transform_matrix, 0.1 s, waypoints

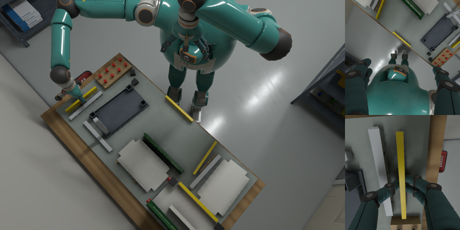R 389 -519 35, 0 0 -100, -57 -82 0, 6, tips 0 -13 145, 12 11 146, -12 11 147. L 302 -40 419, 0 0 -100, 0 -100 0, 126, tips 0 75 145, 12 -74 147, -12 -74 147. Base. Camera 774 -14 1092, -34 -4 -94, -16 99 1
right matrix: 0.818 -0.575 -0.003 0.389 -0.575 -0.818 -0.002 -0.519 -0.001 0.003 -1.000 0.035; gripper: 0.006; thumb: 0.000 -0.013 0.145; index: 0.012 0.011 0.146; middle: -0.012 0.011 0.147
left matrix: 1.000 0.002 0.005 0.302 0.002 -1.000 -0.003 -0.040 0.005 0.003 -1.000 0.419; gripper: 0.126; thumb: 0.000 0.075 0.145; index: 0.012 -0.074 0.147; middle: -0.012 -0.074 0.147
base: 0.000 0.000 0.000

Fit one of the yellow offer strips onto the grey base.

right matrix: 0.816 -0.578 -0.014 0.389 -0.578 -0.816 0.000 -0.517 -0.011 0.008 -1.000 0.053; gripper: 0.000; thumb: 0.000 -0.001 0.140; index: 0.012 0.001 0.142; middle: -0.012 0.001 0.142
left matrix: 1.000 0.001 0.000 0.301 0.001 -1.000 -0.001 -0.040 0.000 0.001 -1.000 0.419
